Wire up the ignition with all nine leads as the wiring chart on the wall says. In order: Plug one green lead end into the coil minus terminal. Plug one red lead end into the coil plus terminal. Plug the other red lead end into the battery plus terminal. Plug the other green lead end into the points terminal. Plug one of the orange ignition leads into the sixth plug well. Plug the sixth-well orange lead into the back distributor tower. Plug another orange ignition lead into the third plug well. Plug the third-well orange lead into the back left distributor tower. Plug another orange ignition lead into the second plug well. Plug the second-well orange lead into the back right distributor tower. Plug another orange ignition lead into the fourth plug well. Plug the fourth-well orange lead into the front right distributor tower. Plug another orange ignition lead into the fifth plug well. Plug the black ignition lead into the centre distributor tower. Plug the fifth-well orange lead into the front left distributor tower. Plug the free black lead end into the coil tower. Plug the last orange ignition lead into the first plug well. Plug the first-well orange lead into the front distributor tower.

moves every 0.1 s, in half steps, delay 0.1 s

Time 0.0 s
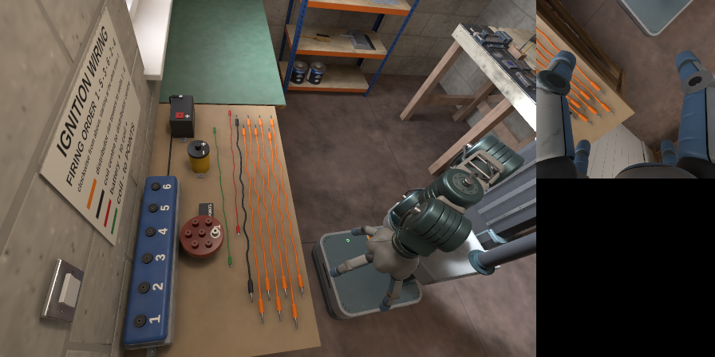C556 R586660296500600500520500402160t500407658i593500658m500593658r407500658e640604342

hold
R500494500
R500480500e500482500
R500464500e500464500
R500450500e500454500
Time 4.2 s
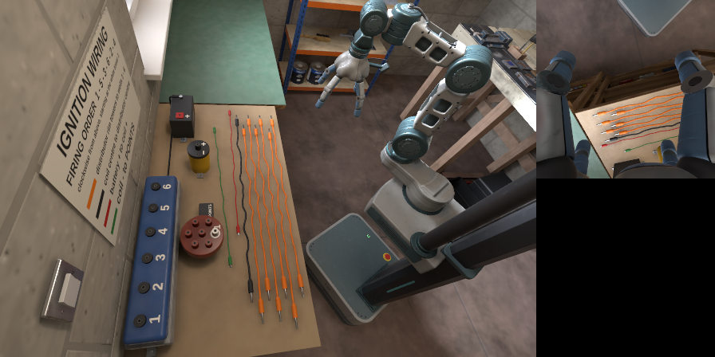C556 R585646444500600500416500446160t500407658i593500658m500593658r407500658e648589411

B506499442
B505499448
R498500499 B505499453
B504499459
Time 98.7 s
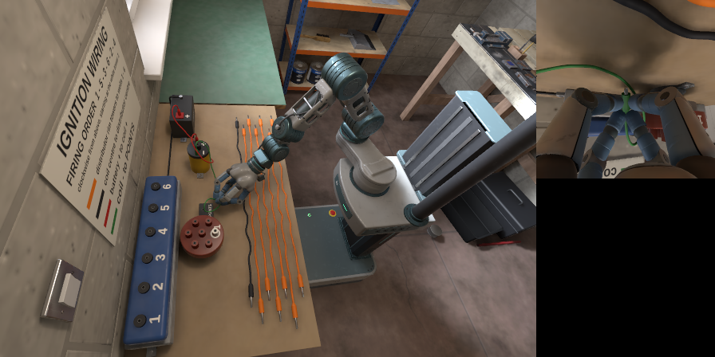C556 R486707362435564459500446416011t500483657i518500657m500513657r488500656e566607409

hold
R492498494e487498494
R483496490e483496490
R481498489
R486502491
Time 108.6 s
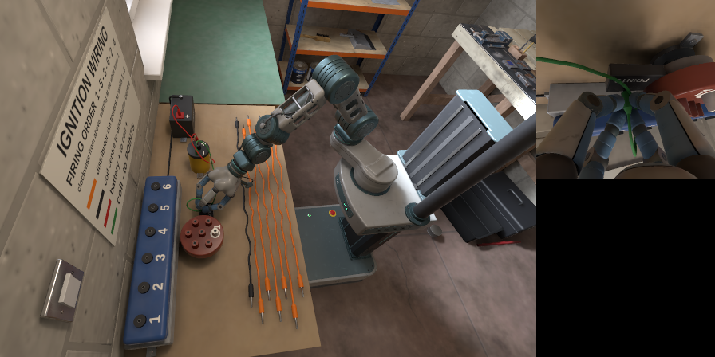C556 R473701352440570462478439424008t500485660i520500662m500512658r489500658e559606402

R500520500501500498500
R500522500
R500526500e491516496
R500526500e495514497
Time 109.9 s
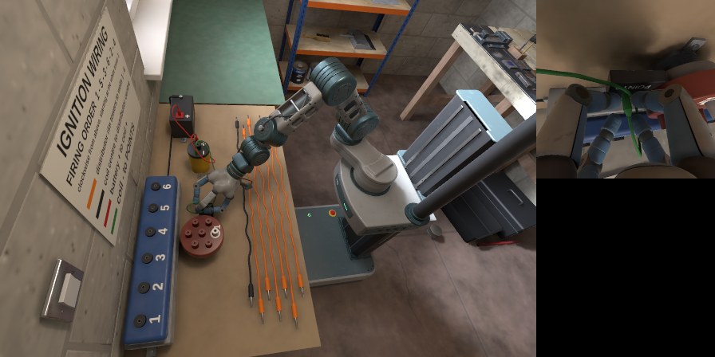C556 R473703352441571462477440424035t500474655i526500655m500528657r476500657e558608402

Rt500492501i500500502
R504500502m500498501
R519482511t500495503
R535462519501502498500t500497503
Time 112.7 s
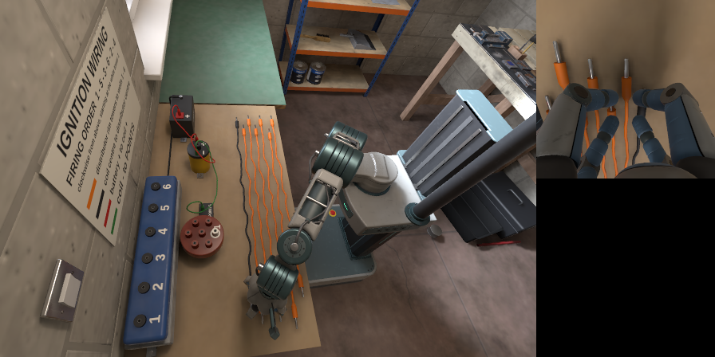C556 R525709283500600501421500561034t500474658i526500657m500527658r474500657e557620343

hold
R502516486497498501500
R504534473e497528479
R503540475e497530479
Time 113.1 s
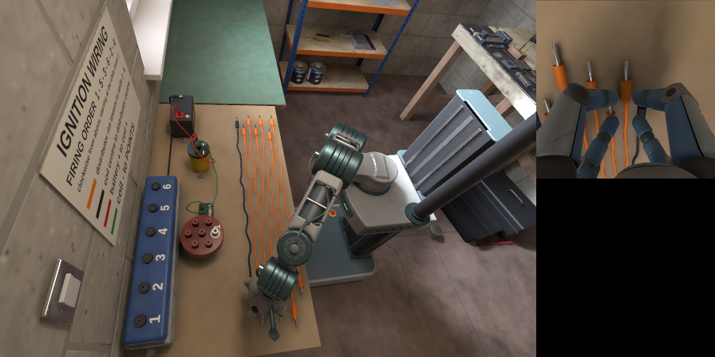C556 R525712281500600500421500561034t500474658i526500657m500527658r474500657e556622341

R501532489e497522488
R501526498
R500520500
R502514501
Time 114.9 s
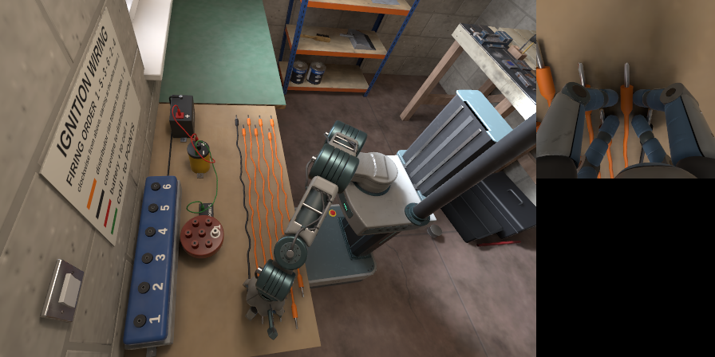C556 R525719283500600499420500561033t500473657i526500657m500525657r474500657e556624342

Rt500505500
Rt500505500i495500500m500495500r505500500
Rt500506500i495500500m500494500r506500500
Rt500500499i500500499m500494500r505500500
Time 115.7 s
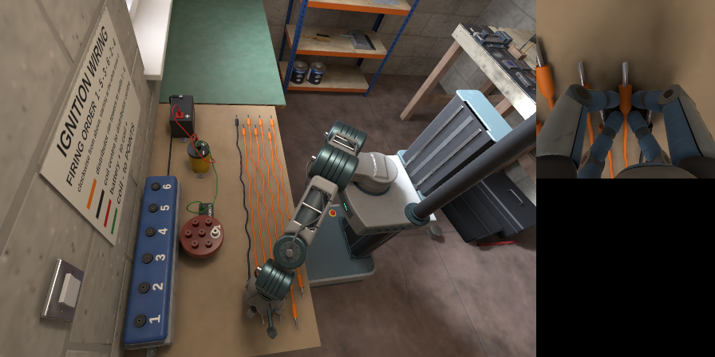C556 R525719284500600500421500561021t500477657i523500657m500516659r483500658e556624342

Ri501500500m500493499r507500499
Rm500492499r508500499
Rm500497499
Rt500503499i495500498m500490495r509500495
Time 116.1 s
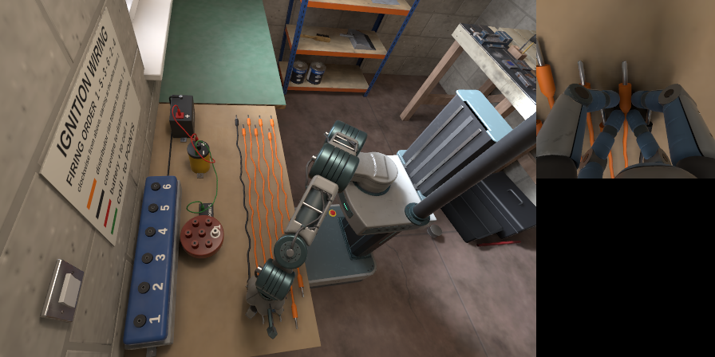C556 R525718284500600500421500561020t500476657i524500657m500515660r485500660e556624342

Rt500512495i482500492m500478487r522500487
Rt500519490i472500484m500467478r532500478
Rt500519490i472500483m500465476r534500476
Rt500514492i477500486m500469479r531500479
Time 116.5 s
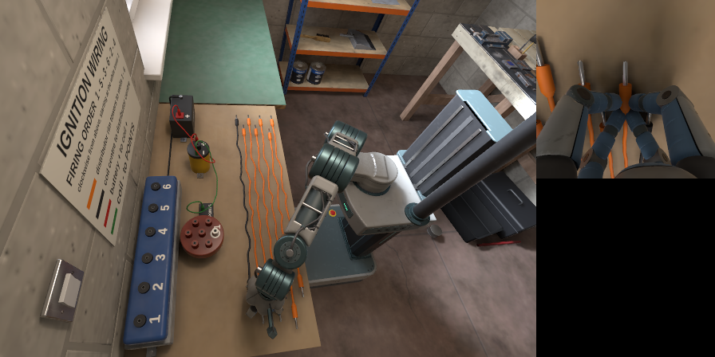C556 R525719284500600500421500561013t500481655i518500655m500513658r487500658e556624342

Rt500510495i483500491m500474484r525500484
R501502498t500506498i488500495m500480489r520500489
R501476498t500502500i494500498m500486493r514500493
R499444502t500501500i497500499m500489495r510500495
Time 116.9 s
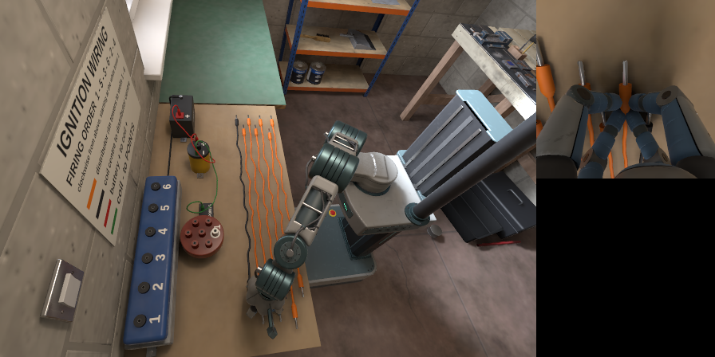C556 R525717284500600500421500561014t500480656i519500656m500513659r486500659e556623343

R495408515499498502500
R490390531499494506500r511500494
R483388549500482518500
R475396566502470532500
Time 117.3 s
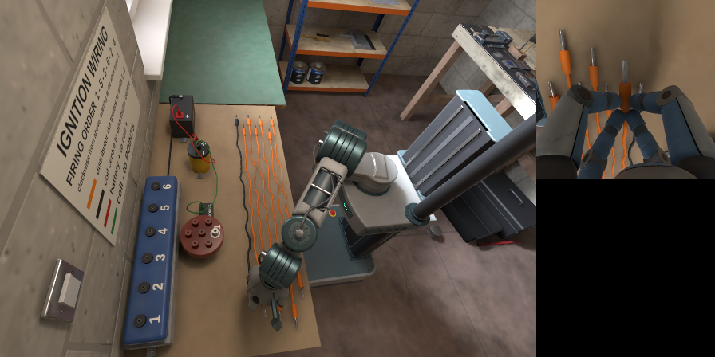C556 R523697289494600499417496556015t500479656i520500656m500513659r486500659e560612351

R466406579505464540500
R458416588508462544500
R450426591512462544500
R442432594516462545500
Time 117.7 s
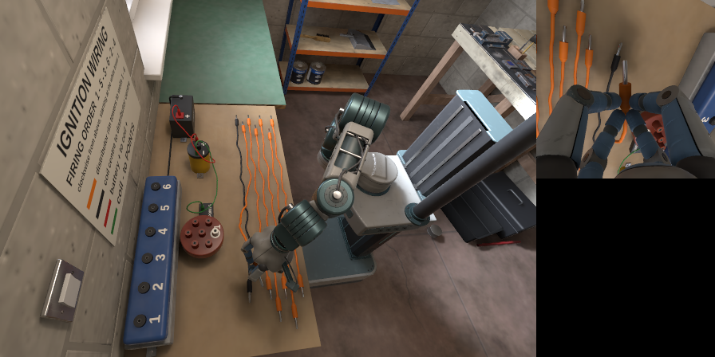C556 R514679307466594497411469532015t500479656i520500656m500513659r486500659e570600367

R435438593520462547500
R431442593522464546500
R425448591523468544500
R421454586525470545500
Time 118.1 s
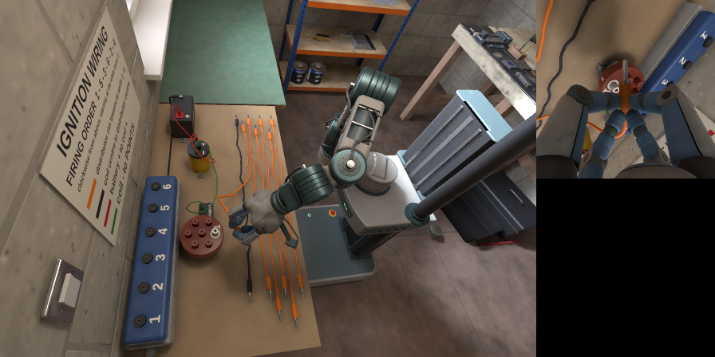C556 R499666326439579496421439504015t500479656i520500656m500513659r486500659e576594382

R415460585527472546500
R412464582529472545500
R406470579531476546500
R399480576533478547500
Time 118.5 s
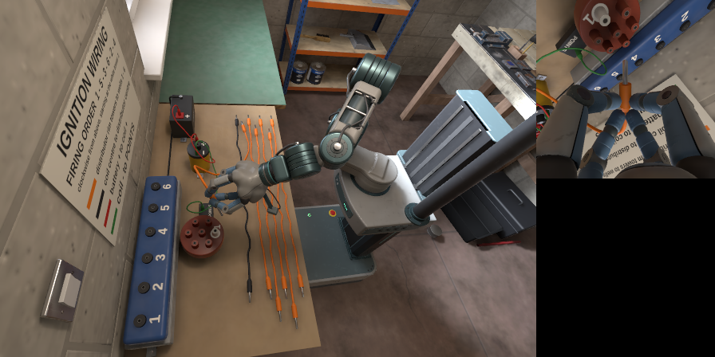C556 R480658343418557496446420476015t500479656i520500656m500513659r486500659e576593391

R395492571535480548500
R393504566537482547500e452532493
R390522558537486547500e430552475
R392542550536488546500e409570463
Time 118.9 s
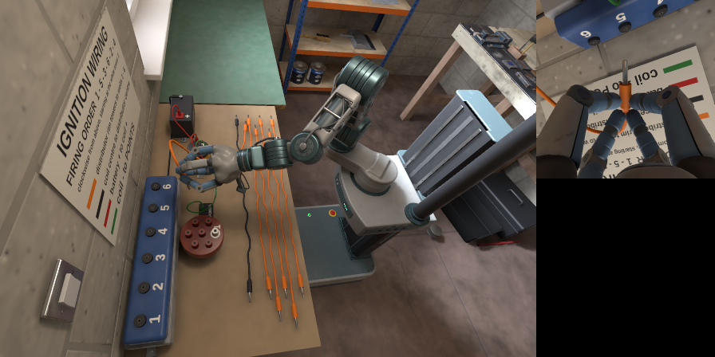C556 R458657357404528496477417449015t500479656i520500656m500513659r486500659e567599389

R399566536533492542500e398590453
R413580525531494537500
R438580513523496526500
R460566505515498519500
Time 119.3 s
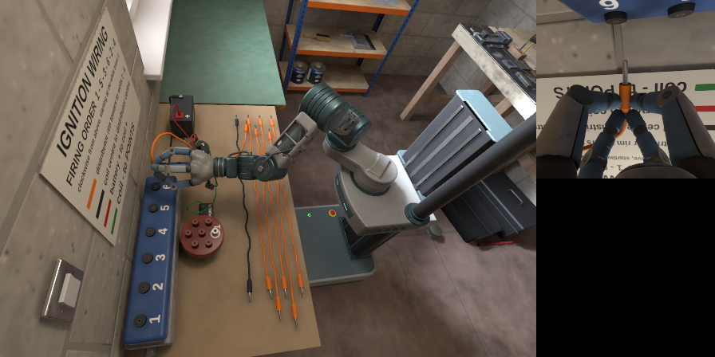C556 R440671362400505495500427431015t500479656i520500656m500513659r486500659e548618380

R482540500
hold
R500502500499500502500
hold
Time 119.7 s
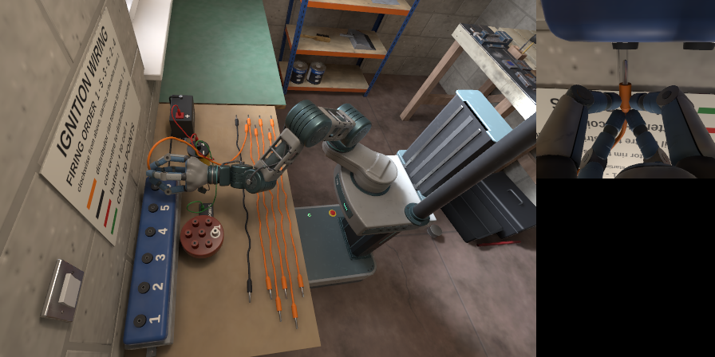C556 R438675363400500495503429429015t500479656i520500656m500513659r486500659e544625378

hold
R499506497500500496500
R497510496499500493500
R498512499
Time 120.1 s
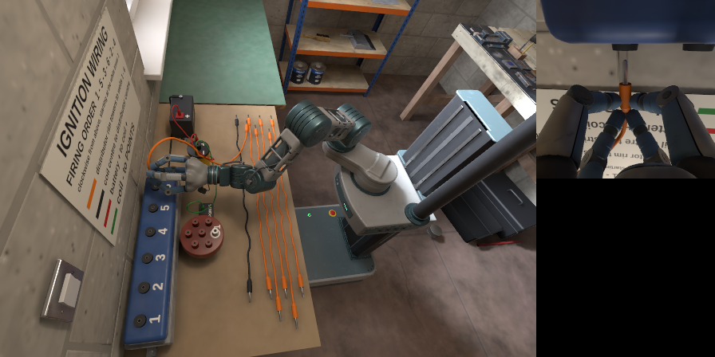C556 R437677362400502495502429429015t500479656i520500656m500513659r486500659e543624378

R500510500
R499510502
R500512500
R500518500
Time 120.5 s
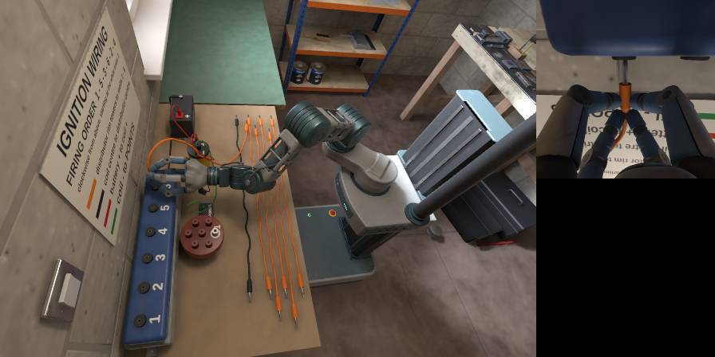C556 R437679362400503495501429430015t500479656i520500656m500513659r486500659e543626377

R500522500
R498524499
R500524500501500498500
R500522500
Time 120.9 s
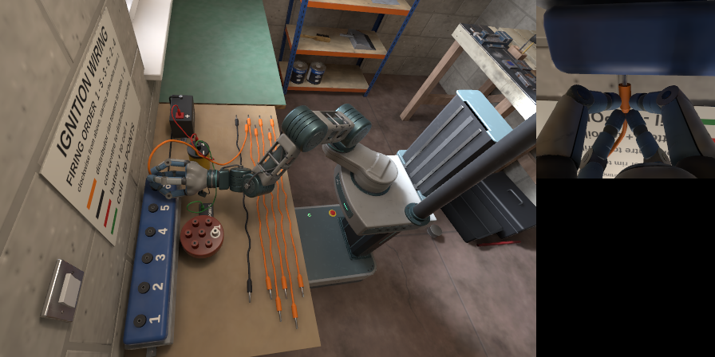C556 R437682362400502495502429430015t500479656i519500656m500514659r486500659e541629376

hold
hold
R498506499
R498502499t500501500i498500499m500494496r506500496
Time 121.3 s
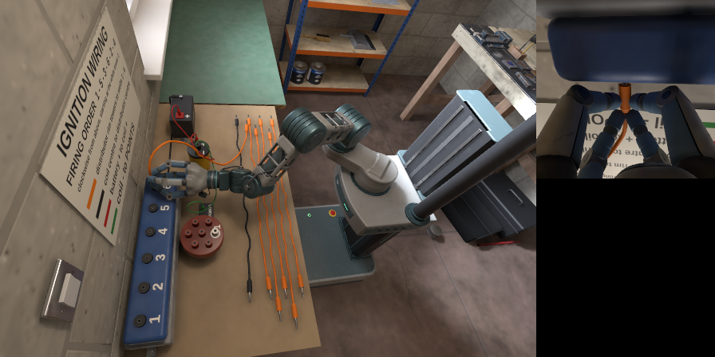C556 R437683362400503495502429429015t500479656i519500656m500514659r486500659e541629376

R498502499499500497500t500498501i502500501m500503498r497500498
R498502499499500497500t500496501i505500501m500510498r490500498
R498500499501500494500t500496501m500510499r490500499
R496498500502500487500i505500502m500509500
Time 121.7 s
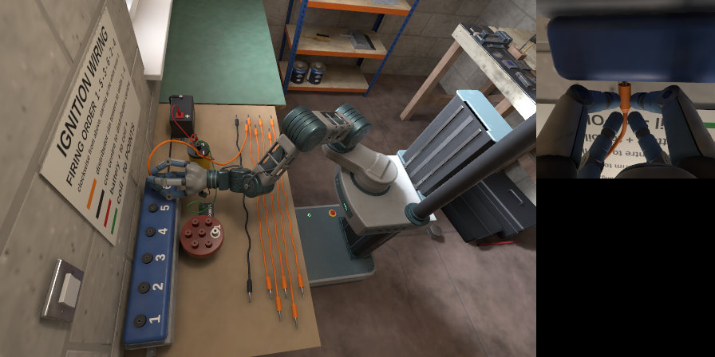C556 R437683362400505495500429429026t500476657i523500657m500521657r478500657e542628376

R496494500501500485500t500498501i502500501m500504500r497500500
R497494501502500483500t500498501m500501500
R497496501502500483500t500500501
R497494501501500485500t500501500
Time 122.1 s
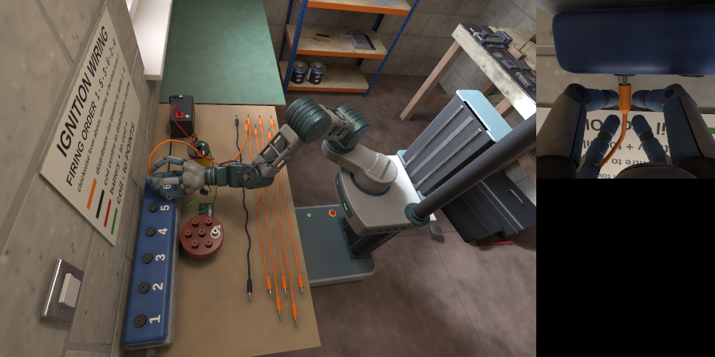C556 R436683362401516496492430429032t500474658i525500658m500525657r475500657e543621380

R498494504501500485500
R499496502501500485500
R499496502501500489500
hold
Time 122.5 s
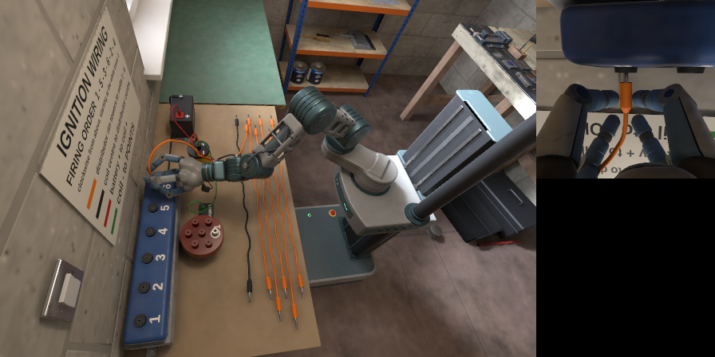C556 R436682363403525496485432428031t500475658i525500658m500525657r475500657e545616382

R500500500
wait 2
Rt500506499i494500499m500495500r504500500
hold
Rt500505500i495500500m500495500r504500500
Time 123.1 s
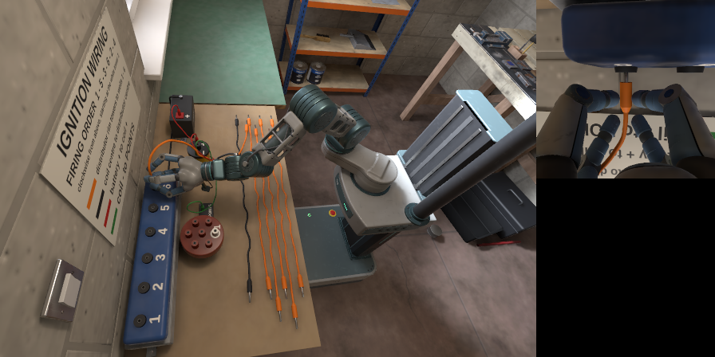C556 R436682363403526496485432428026t500478657i523500658m500523657r477500657e545616383

Rt500499500i501500500m500495500r504500500
Rm500495500r504500500
Rm500495500r504500500
Rm500495500r504500500
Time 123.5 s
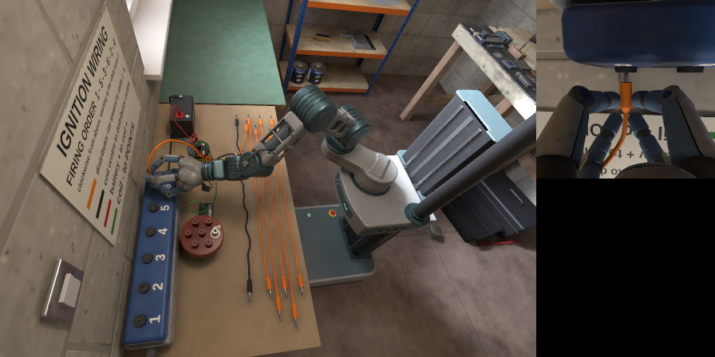C556 R436682363403526496485432428021t500477658i524500658m500517658r482500657e545616383

Rm500495500r504500501
Rm500494500r505500500
Rm500493499r506500500
Rt500501499i498500499m500496498r504500498
Rt500512495i482500492m500480488r520500489
Rt500522488i467500480m500465475r534500476
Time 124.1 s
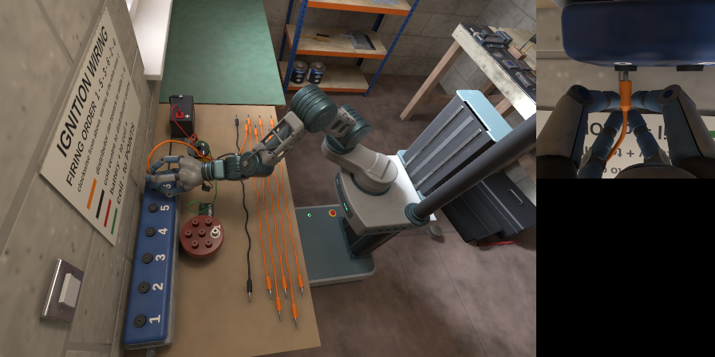C556 R436682363403525496485432428018t500478657i522500657m500515659r484500659e545616383

Rt500525486i464500476m500461470r539500471
R498504499t500519490i471500482m500467477r533500478
R497510501499500497500t500515492i477500486m500473482r527500482
R497516501t500511495i483500491m500478487r522500487
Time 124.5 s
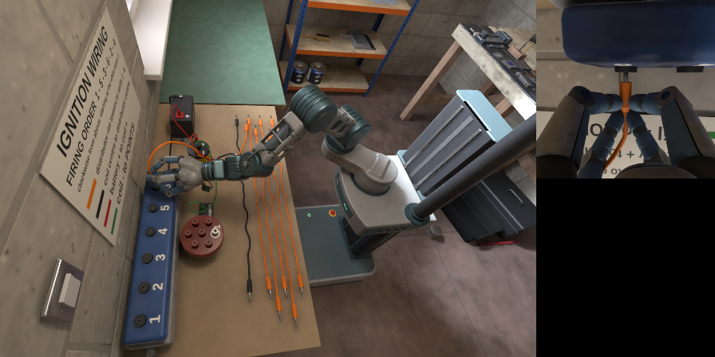C556 R436682362403526496485432428011t500482656i518500656m500512658r486500657e545616383

R497522501t500507497i488500494m500484491r516500491
R497528501502500496500t500503499i494500498m500490495r510500495
R497534501t500502500i496500499m500491496r509500496
R497540501
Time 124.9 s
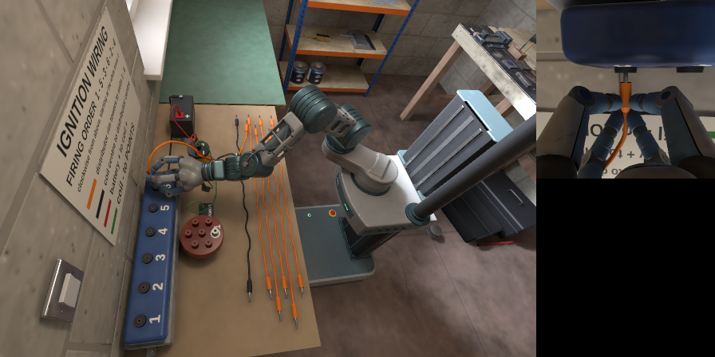C556 R436682363403525496485432429013t500481656i519500656m500513658r485500658e544617382

R497546501
R496548500
hold
hold
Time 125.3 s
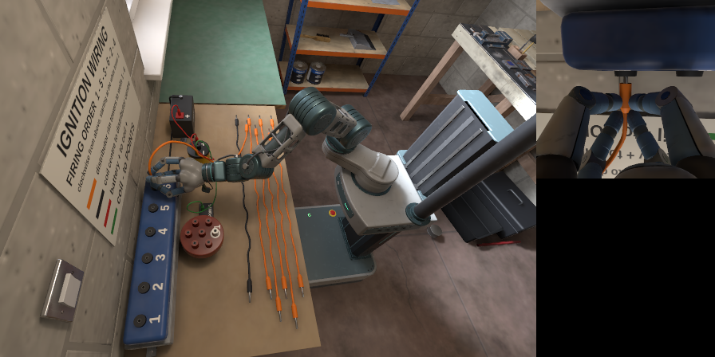C556 R436686362403525496485432428014t500481656i518500656m500514659r484500658e543618381

hold
Rt500503499i495500498r511500495
R496524500
R496514500t500501499i498500499m500494496r506500496
R498504499t500496500i503500500m500504498r497500498
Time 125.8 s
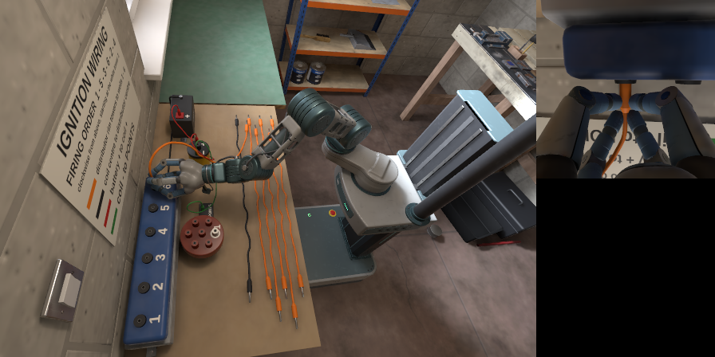C556 R436685362403526496485432428014t500481657i519500656m500514659r484500658e543618381

R498502499t500494501i507500501m500511499r490500499
Rt500494501i507500501m500512499r490500500
Rt500495501i507500501m500509500r492500500
R504498500t500498500i503500500m500504500r497500500
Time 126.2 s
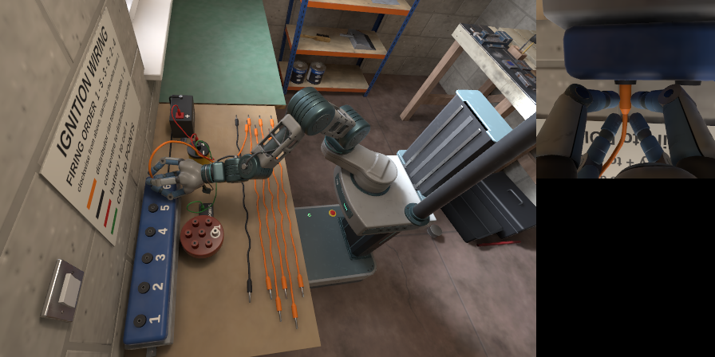C556 R436686362404528496484432428031t500475657i525500657m500524657r475500657e544617382

R526492501i501500500
R551484505504498495500
R572472517518494486500i499500500
R583464531529490476500
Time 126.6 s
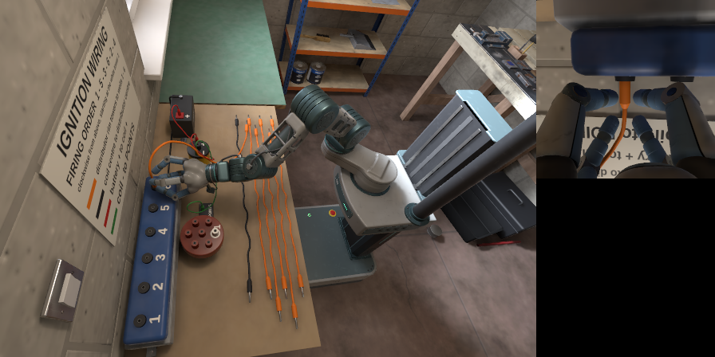C556 R443684363405530495483435426034t500473657i527500657m500527657r474500657e550611384

R594460545533488474500
R601458553531486473500
R604460557530486474500
R603462558527486475500
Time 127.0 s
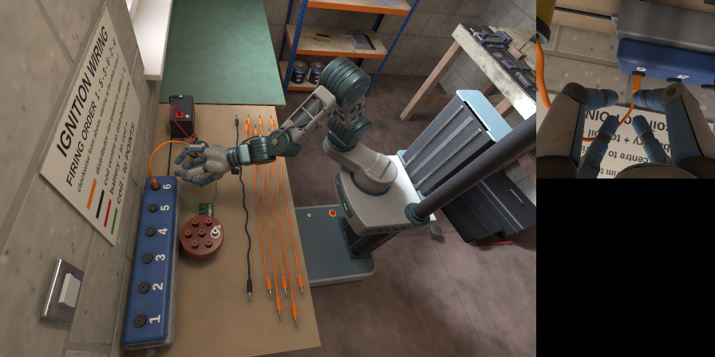C556 R463676372412547496480455413034t500473657i526500657m500527657r474500657e569596399

R602466560525484476500
R601468566525482476500
R601472571526482475500
R598476574526480473500
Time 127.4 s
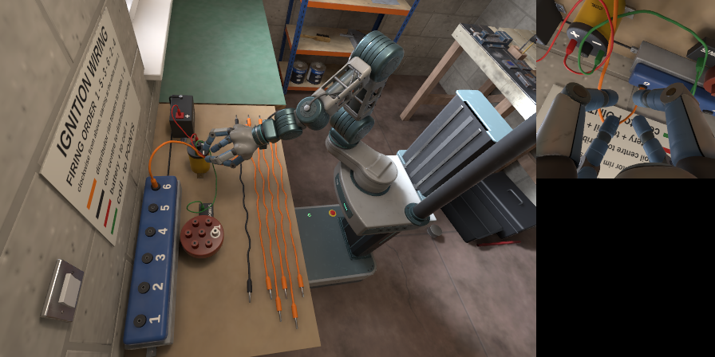C556 R484669385421561496485475404034t500473657i526500657m500527657r474500657e591590416

R594482576526478473500
R591488584525476472500
R586496588525472470500
R582504593526470468500
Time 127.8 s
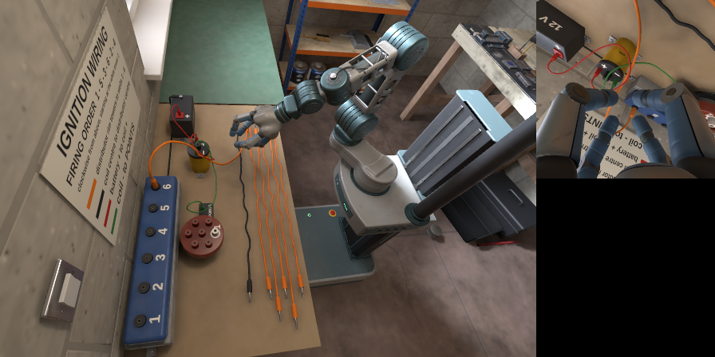C556 R504666401434575497498494400034t500473657i526500657m500527657r474500657e610591428

R570516598525466466500
R559528604524464465500
R540544606522462464500
R523556604520460463500
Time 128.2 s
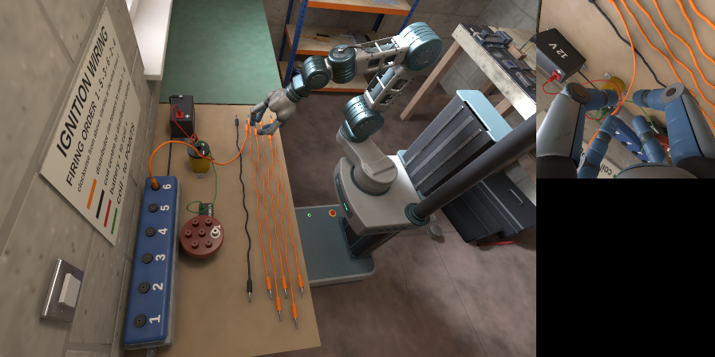C556 R518671421454589498523510403034t500473657i526500657m500527657r474500657e615590428

R502570598517460464500
R484580592515460465500
R469588583512460466500e373526534
R458590573510462469500
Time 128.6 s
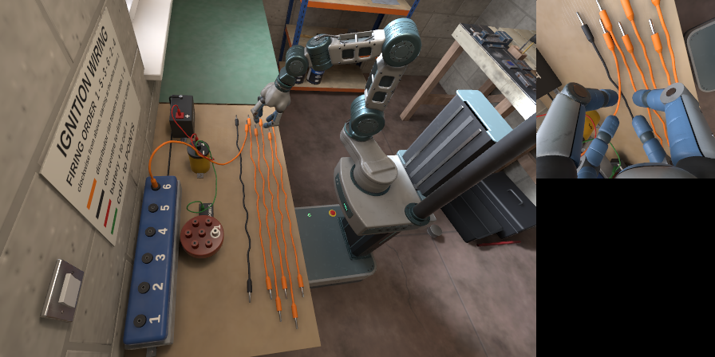C556 R518686441479598498552510415034t500473657i526500657m500527657r474500657e593592433

R450590562507464472500
R444584551505468476500
R450570536505480485500
R462552524504492495500
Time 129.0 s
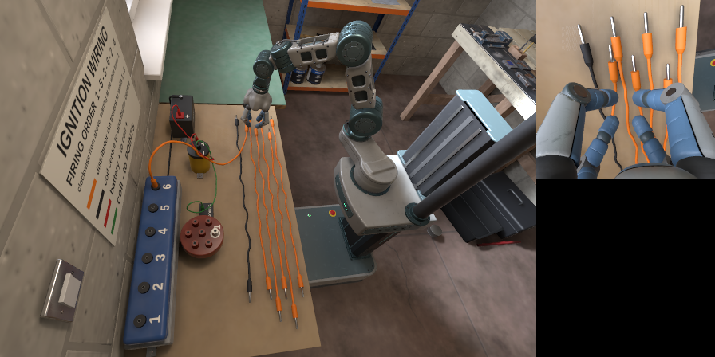C556 R509704454499600499572500431034t500473657i526500657m500527657r474500657e568604439

R480528510502498501500
R490510502502500501500
hold
hold
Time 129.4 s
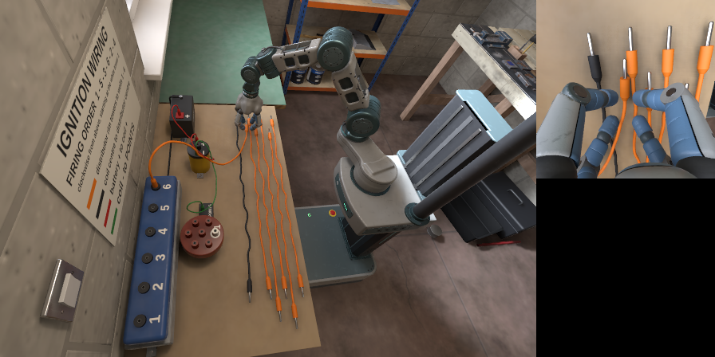C556 R505709456501600500574499432034t500473657i526500657m500527657r474500657e564606439

R500498500
hold
R501500503t500505500i495500500m500494500r505500500
R499502520t500511500i489500500m500488500r511500500
R499504539t500511500i489500500m500488500r512500500
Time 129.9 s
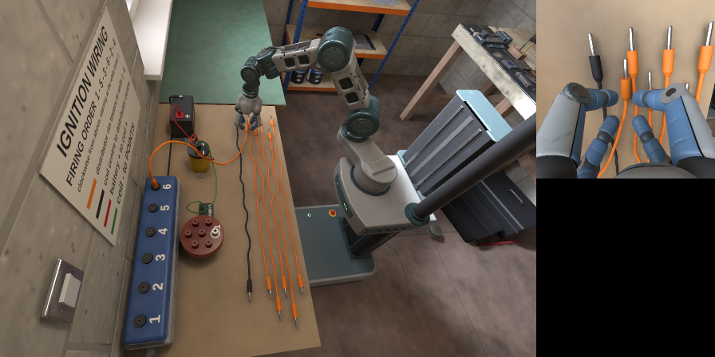C556 R505709457500600500574500432029t500476657i524500657m500524658r476500657e564606440

R498504550t500502499i497500499m500496498r504500499
R500506551t500509496i487500494m500486493r514500494
R500506551t500503499i496500498m500495498r505500498
R499506553t500510496i486500493m500485493r515500493
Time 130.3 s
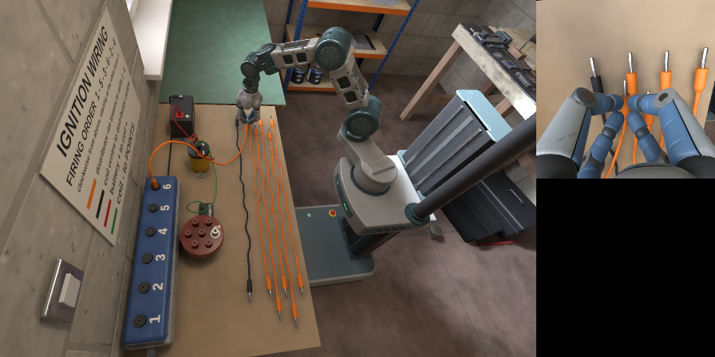C556 R505710467500600500574500432006t500487655i512500655m500511654r488500655e563609445

R497506552t500509495i485500492m500485492r515500491
R498506550t500503499i494500498m500494497r506500497
R499508544t500496502i505500502m500504502r496500502
R500514538t500497502i502500501m500501501r499500501
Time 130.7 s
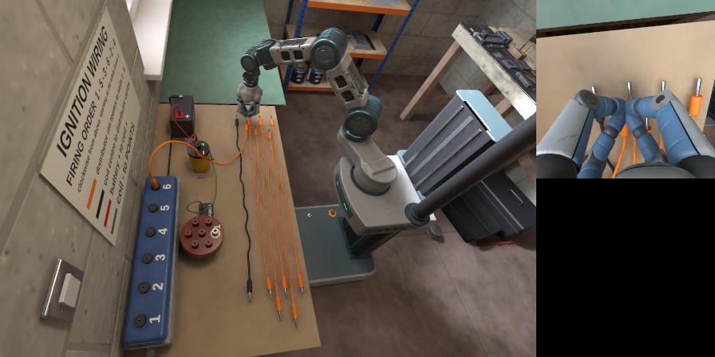C556 R505712477500600500574500432003t500488655i511500655m500511655r489500655e561613450

R499522521t500499500
R499526506t500508496i488500494m500487493r513500493
R500526500t500515491i477500486m500477485r524500485
R500522500t500517489i474500482m500473481r527500481
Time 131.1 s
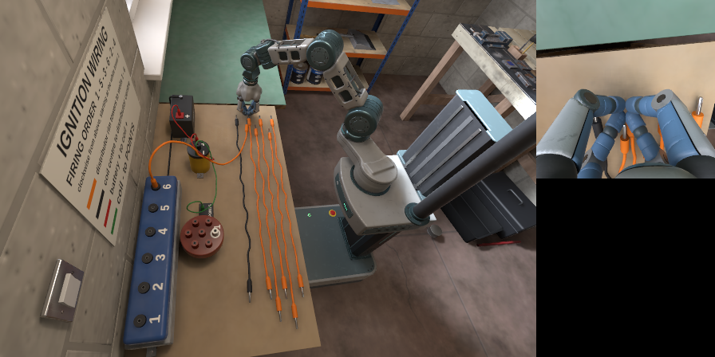C556 R504716481500600500574500432003t500489655i511500655m500510655r490500655e560616452

R500514500t500498503i503500503m500504503r496500503
Rt500496502i503500501m500502501r498500501
Rr499500500
Rt500500499i498500499m500501501r502500499
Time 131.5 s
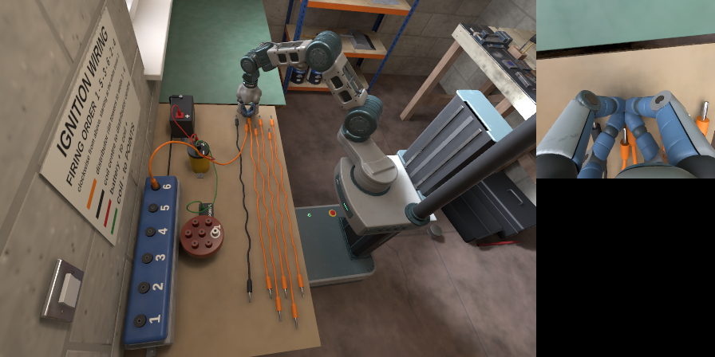C556 R504718481500600500574500432004t500487656i513500656m500509655r487500657e559616452

Rt500508497i488500494m500491496r513500493
R500498500t500508496i487500493m500491495r514500492
R500480500t500500499i497500497m500501499r503500497
R500462500t500489501i510500500m500513502r490500500
